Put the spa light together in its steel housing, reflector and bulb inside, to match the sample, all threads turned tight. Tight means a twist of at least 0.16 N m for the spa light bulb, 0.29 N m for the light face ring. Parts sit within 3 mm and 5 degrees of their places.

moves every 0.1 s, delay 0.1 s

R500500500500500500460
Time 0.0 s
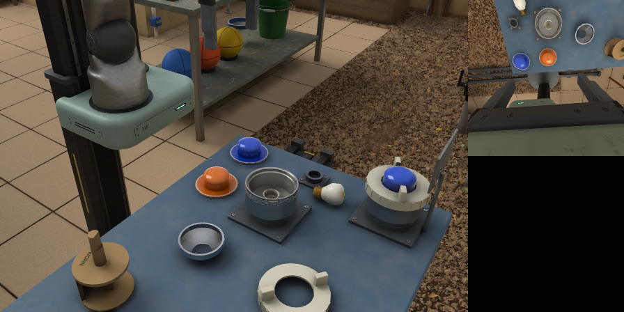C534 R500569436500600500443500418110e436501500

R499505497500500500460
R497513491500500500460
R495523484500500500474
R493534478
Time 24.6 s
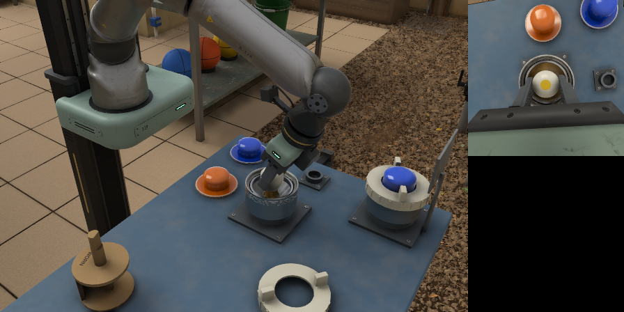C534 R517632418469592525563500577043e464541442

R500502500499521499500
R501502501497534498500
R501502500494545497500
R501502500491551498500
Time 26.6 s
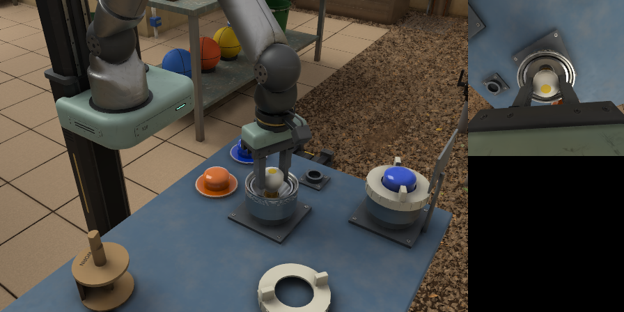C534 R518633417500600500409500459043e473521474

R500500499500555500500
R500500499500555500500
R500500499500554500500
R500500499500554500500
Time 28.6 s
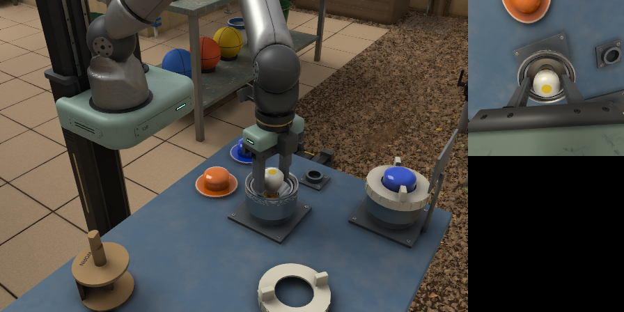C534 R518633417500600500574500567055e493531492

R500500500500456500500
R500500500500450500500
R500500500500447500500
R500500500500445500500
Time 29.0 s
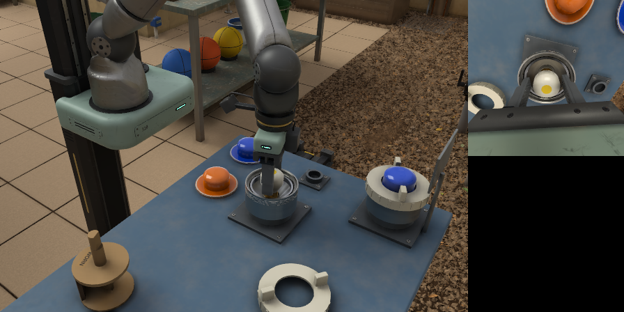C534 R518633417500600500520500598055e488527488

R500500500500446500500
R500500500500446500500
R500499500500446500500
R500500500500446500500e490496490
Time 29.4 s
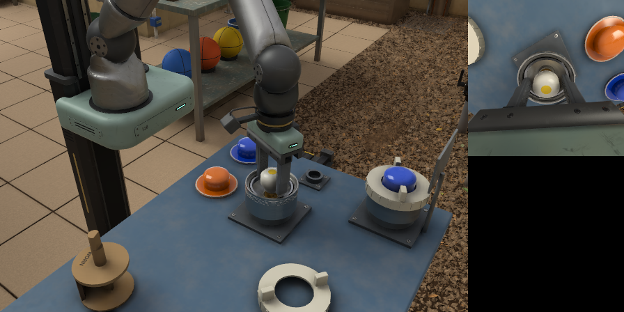C534 R518634417500600500441500580055e482524483

R500500500500446500500
R500500500500445500500
R500500500500445500500
R500500500500446500500
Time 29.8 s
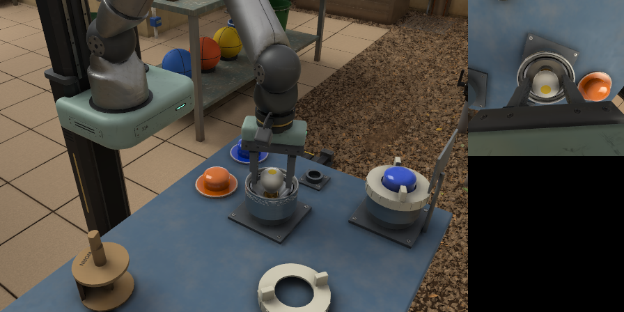C534 R518633417500600500400500509055e477522478

R500500500500446500500
R500500500500446500500
R500500500500446501500
R500500500500446500500
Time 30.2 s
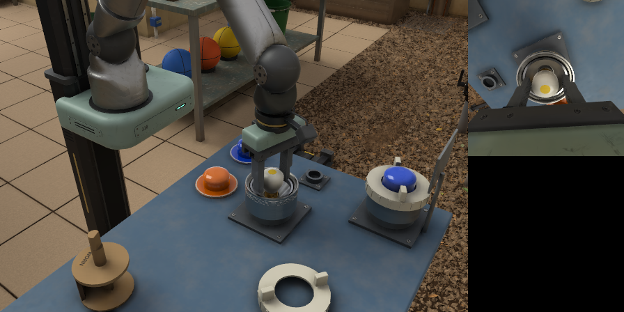C534 R518633417500600500427500432055e471521473

R500500500500446500500
R500500500500446500500
R500500500500445500500
R500500500500446500500
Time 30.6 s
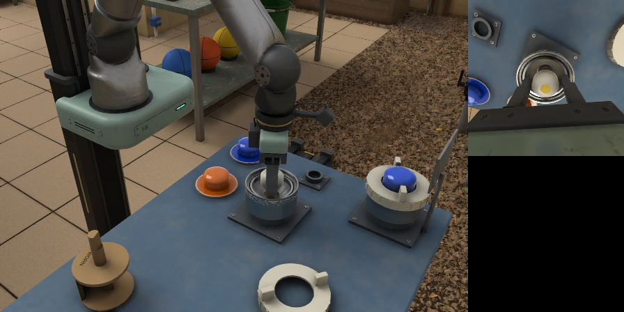C534 R518633417500600500502500400055e466520468

R500500501500446500500
R500500500500446500500
R500500500500446500500
R500500500500446500500
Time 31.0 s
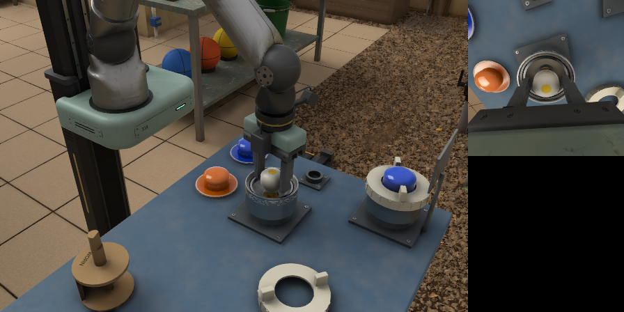C534 R518633417500600500582500443055e460521461

R500500500500445500500
R500500500500446500500
R500500500500447500500
R500500500500450500500
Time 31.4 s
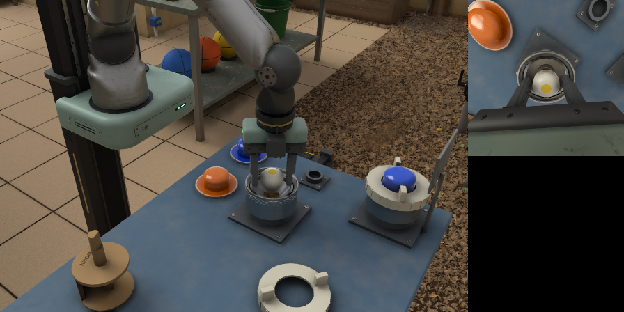C534 R518633417500600500599500513055e456522457

R500500500500455500500
R500500500500467500500
R499501500500478500500
R500501500500489500500
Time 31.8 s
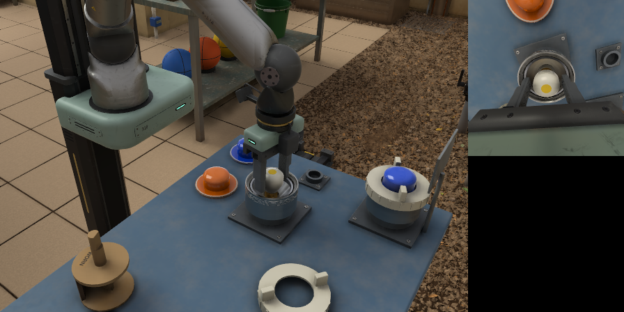C534 R518633417500600500570500571055e452524452

hold
R500499500500500500500
hold
R500500500500500500495
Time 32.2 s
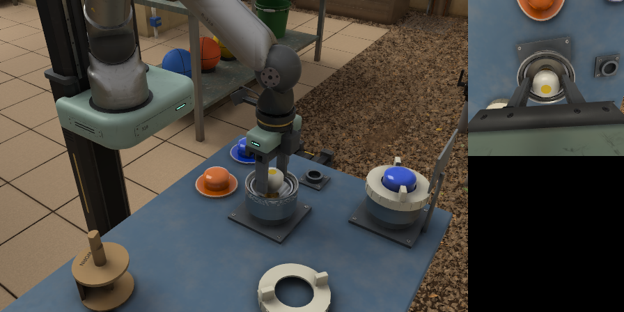C534 R518633417500600500562500578055e451525452

hold
R500500500500500500495
hold
R500500500500500500495
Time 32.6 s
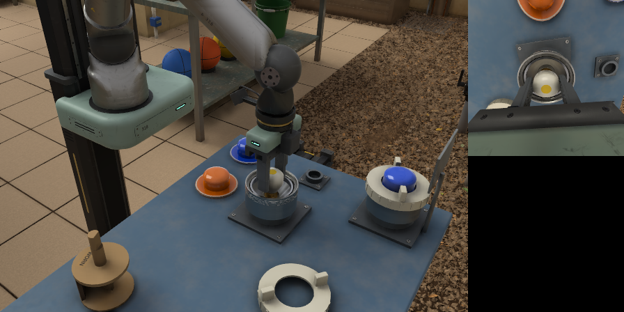C534 R518633417500600500562500578045e451525452

hold
R500500499500502500500
R500500499500510500495
R500500499500520500495
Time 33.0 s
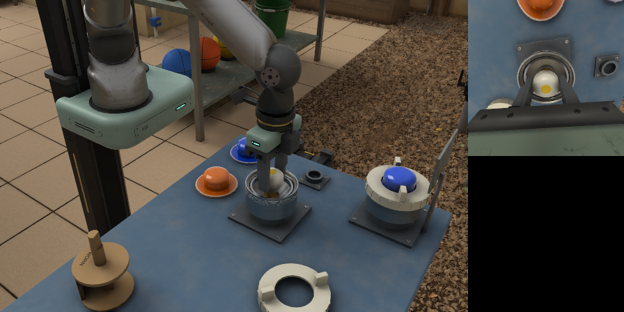C534 R518633417500600500563500577043e451525452

R500500499500533500504
R500500499500544500500
R500500499500551500500
R500500499500554500500
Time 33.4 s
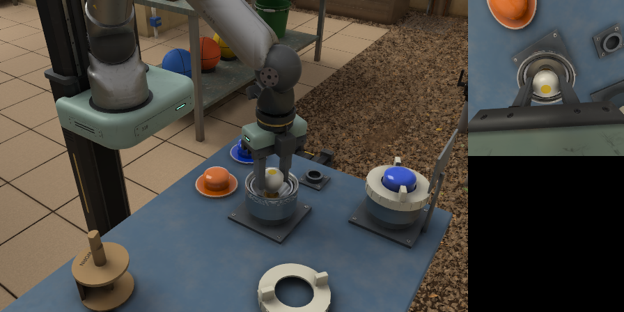C534 R518633417500600500595500531043e456523456

R500500499500555500500
R499500499500555500500
R499500499500555500500
R499500499500555500500
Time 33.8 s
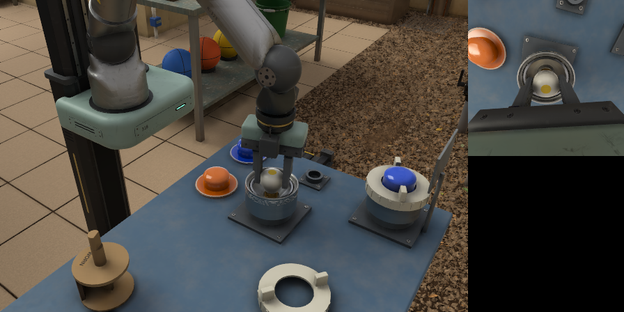C534 R518634417500600500586500449043e461521461

R499500499500554500500
R499500499500554500500
R499500499500555501500
R499500500500555501500
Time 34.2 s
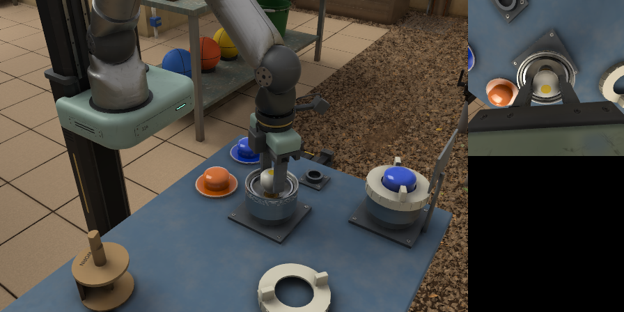C534 R518634417500600500530500405043e464521465

R499500500500555501500
R499500500500554501500
R499500500500554501500
R499500500500555501500
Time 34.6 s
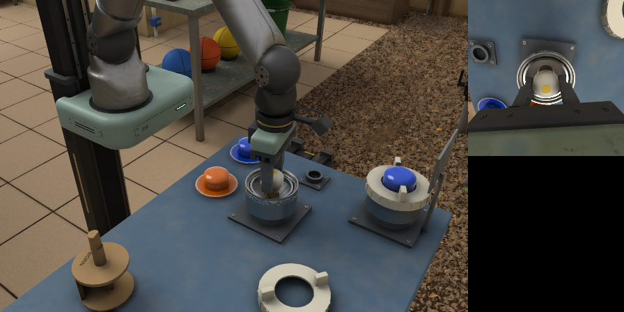C534 R518634417500600500449500414043e469521470

R499500500501555501500
R499500500501554500500
R499500500500554500500
R499500500500555500500
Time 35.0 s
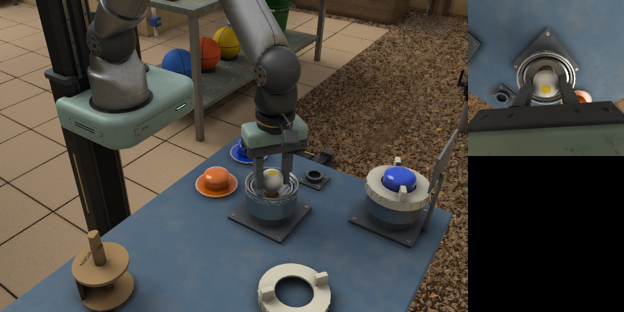C534 R518634417500600500400500492043e476522476

R500500500500555500500
R500500500500554500500
R500500500500554500500
R500500500500555500500
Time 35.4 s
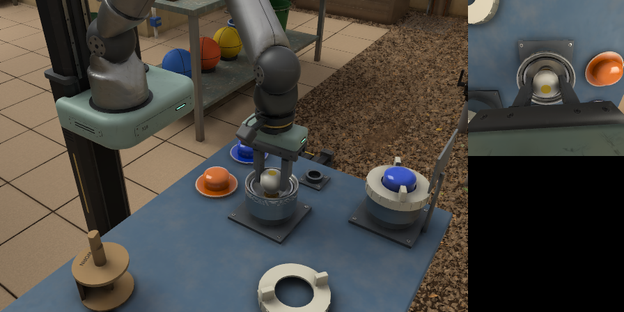C534 R518634417500600500427500569043e481523482

R500500500501555500500
R500500500501554500500
R500500500500554500500
R500500500500553500500
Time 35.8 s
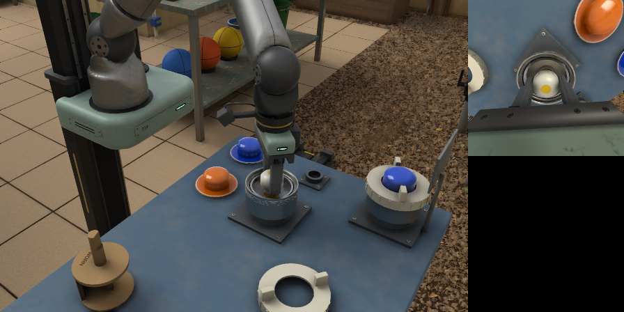C534 R518634417500600500493500600043e486526486

R500500500501550500500
R500500499501545500500
R500500499501535500500
R499500500500525501500
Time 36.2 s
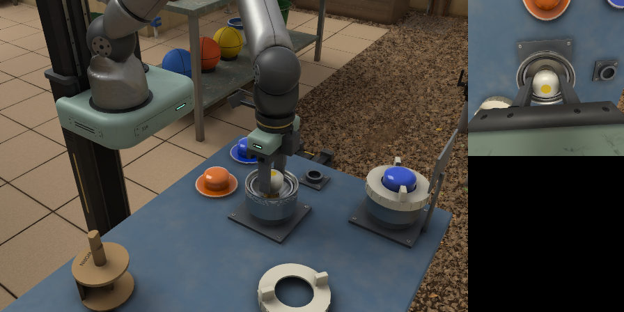C534 R518634417500600500567499574043e492530491

R499500500500515500504
hold
hold
hold
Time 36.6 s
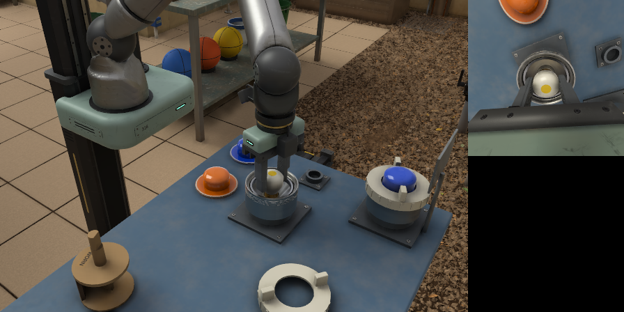C534 R518634417500600500578499563043e493531491

hold
R500500499500502500511
hold
hold
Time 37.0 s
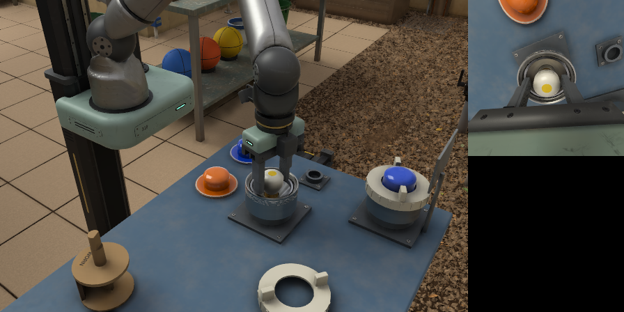C534 R518634417500600500579499562054e493531491

hold
R500495501
R500486501
R500473501500499500500e494491509
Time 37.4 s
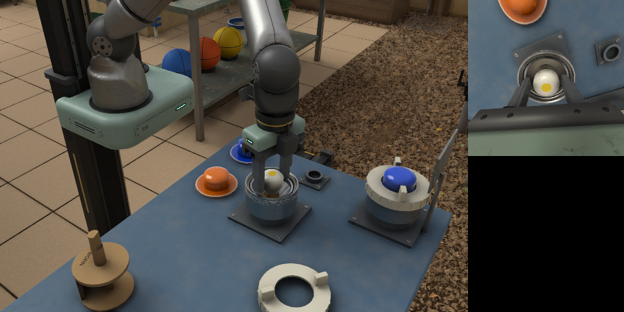C534 R518631417500600500579499561054e492529492

R499460501500498500500
R498459511500491501518
R495465526500480500500
R494483539500471500500
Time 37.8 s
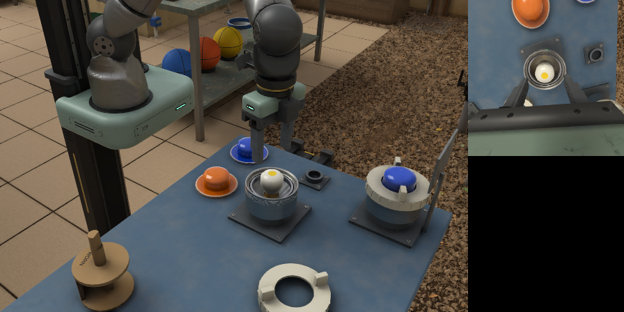C534 R517615423500600500568500573072e484520499

R492507545500466500500
R493523548500464500500
R492526548500463500500
R492526548500463501500
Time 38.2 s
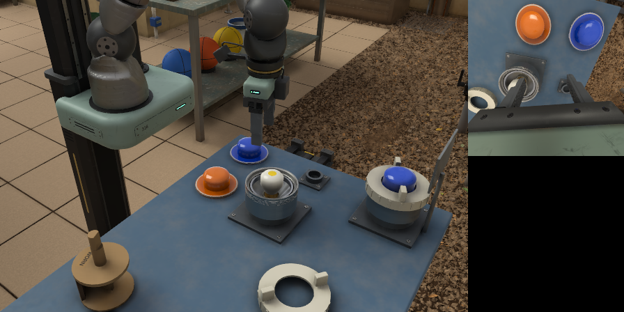C534 R514620441501600500527500596072e475514505

R492526548500464501500
R493525546501466500500
R493523542501468500500
R494518534500474500500
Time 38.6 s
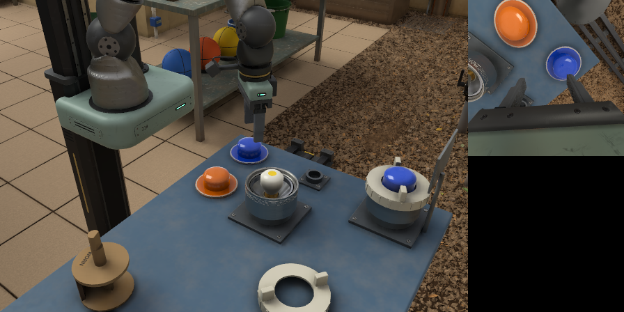C534 R510631462500600500472500596072e468509509

R496512524500482500500
R498507513501490500500
hold
hold
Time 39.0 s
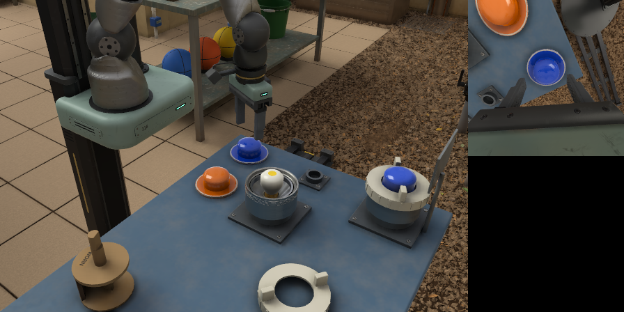C534 R509636471500600500450500587072e466509510

hold
R500509500
R500519500499500500500
R500525500
R500526500
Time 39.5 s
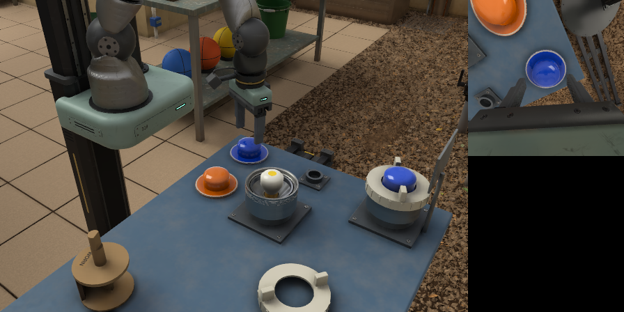C534 R509640471500600500450500587072e469510510

R500521500
R500514500
hold
R500502500
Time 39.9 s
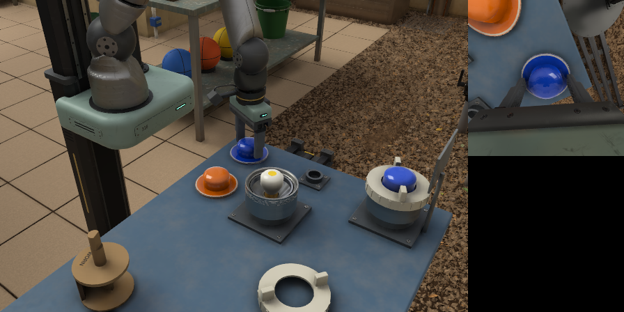C534 R509650471500600500450500587072e477515507

hold
R500500500500500500496
hold
hold
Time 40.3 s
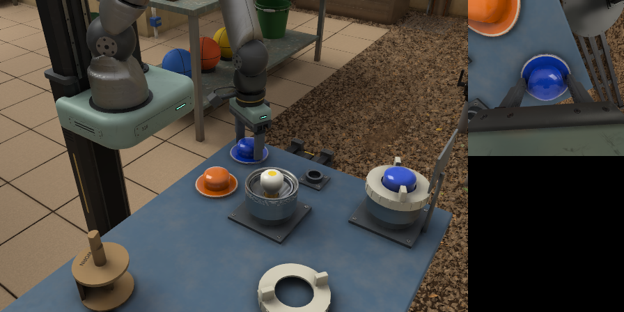C534 R509650471500600500450500587072e477515507

R500500500500500500496
hold
R500500500500500500496
hold
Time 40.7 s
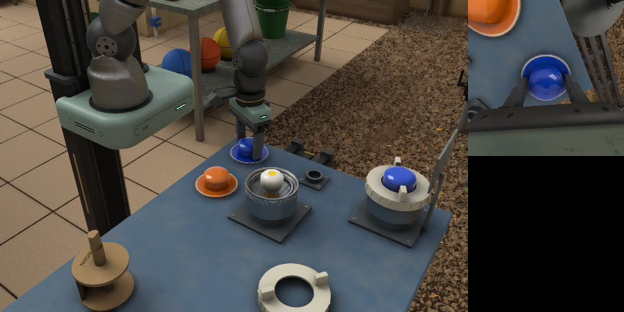C534 R509650471500600500450500587064e477515507

R500500500500500500496
hold
R500500500500500500496
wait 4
R500489500
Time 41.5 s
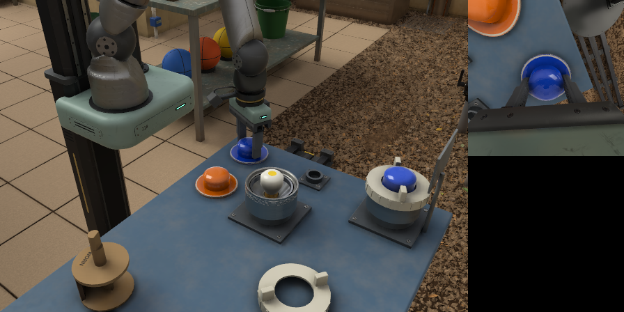C534 R509650471500600500450500587057e477515507

R500477499500499500500
R501464492500494500500
R503457482500487500500
R505461467500476500500
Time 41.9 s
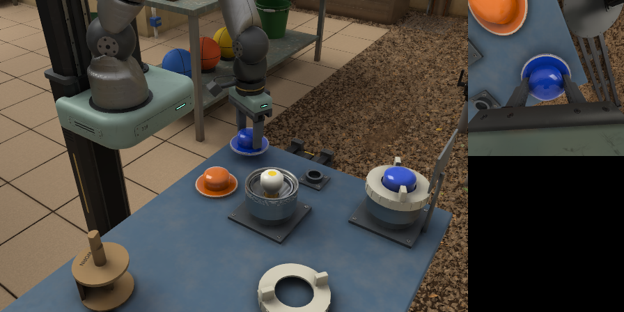C534 R509638468500600500444500583057e466509508

R507471454500466500500
R510478446500461501500
R509482444500459500500
R509484444500459500500
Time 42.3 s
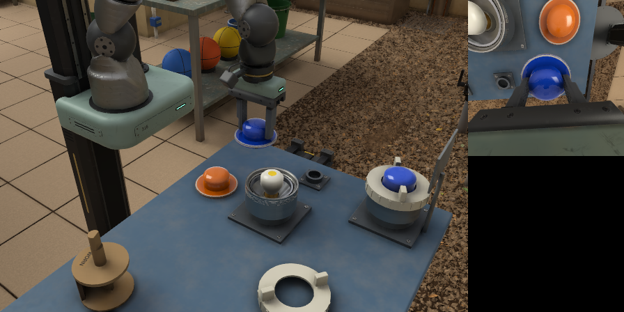C534 R512626451500600500414500551057e465509501

R509484445500459500500
R509487448500460500500
R508492453499465499500
R505501467499476499500
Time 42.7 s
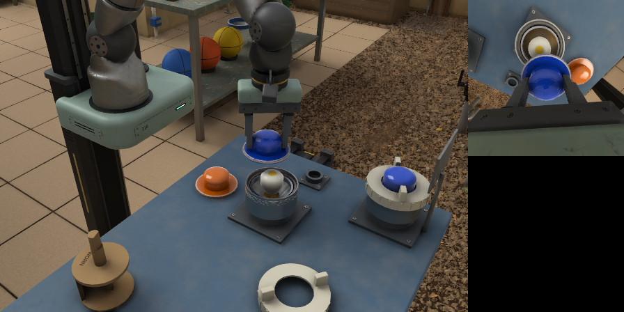C534 R516619427500600501400500490057e470514487

R503508483500487500500
R502507494500494500500
hold
hold
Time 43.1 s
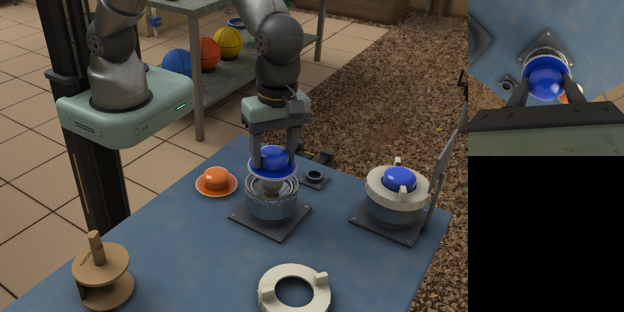C534 R518621417500600500406500466057e472517480

hold
R500509500499500500500
R500518500
R501520501500497500500
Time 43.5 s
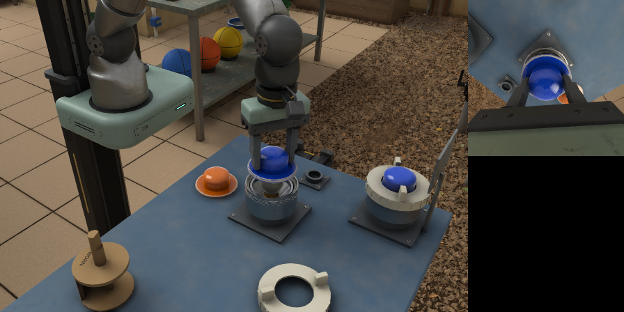C534 R518623417500600499406500466057e472518480

R500517501500492500500
R499512500500483500500
R500507500500476500500
R500504499500478500500
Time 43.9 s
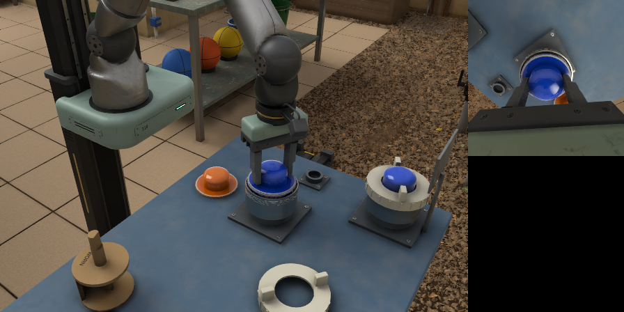C534 R518630417500600499412500453057e474520477

R500502500500484500500
R500501500500491500500
hold
hold
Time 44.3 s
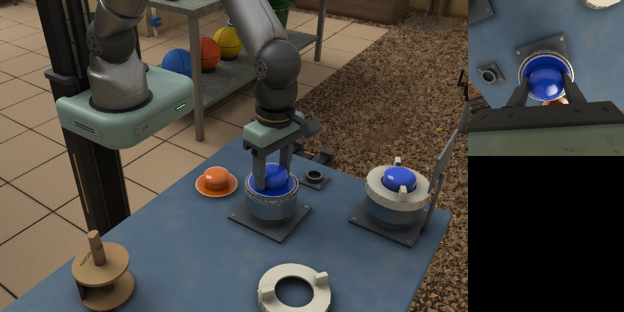C534 R518631417500600500427500432057e473520475

R500500500500500500511
hold
hold
hold
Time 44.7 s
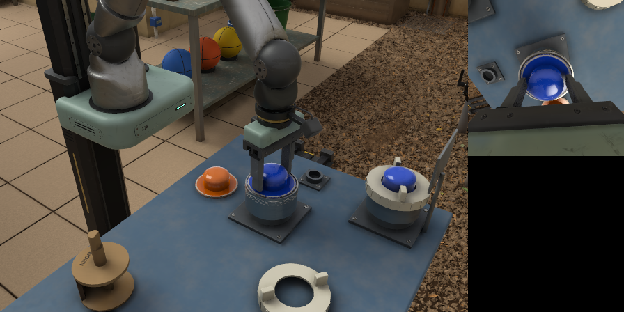C534 R518631417501600500427500432068e473520475

R500499500
R500491500
R500480499
R502467494500496500500
R505463486500490500496
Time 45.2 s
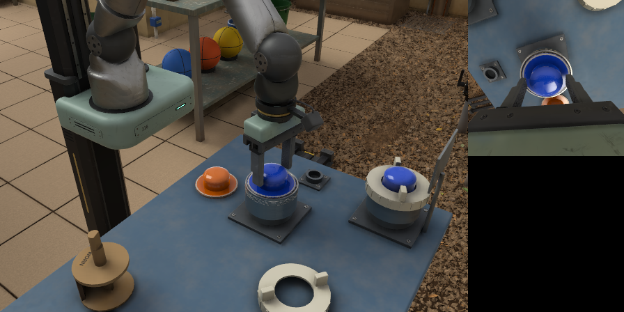C534 R518627417501600500427500432068e471519477

R510479470500480500500
R515501456500470500496
R518517450500467501500
R517522451500467500496
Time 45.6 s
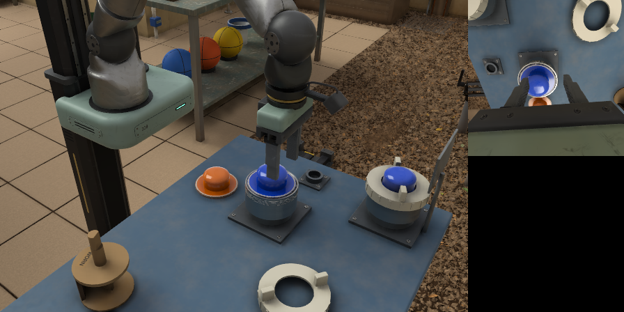C534 R523618404501600500450500413060e472522470

R517524451500467500500
R517524451500467500496
R516523456500469500500
R514521461499473499496
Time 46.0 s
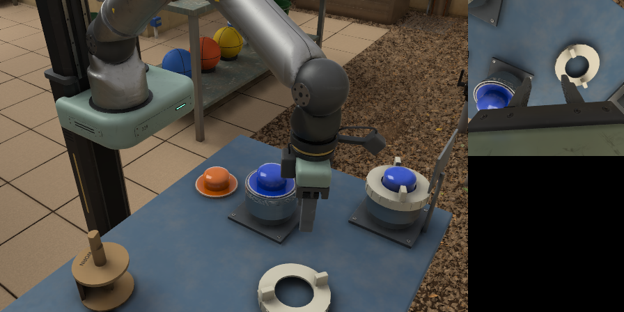C534 R530628383500600501499501400052e478542451

R510515471499481499500
R506510482499488500496
R504505492499494500500
R502502497500498500496
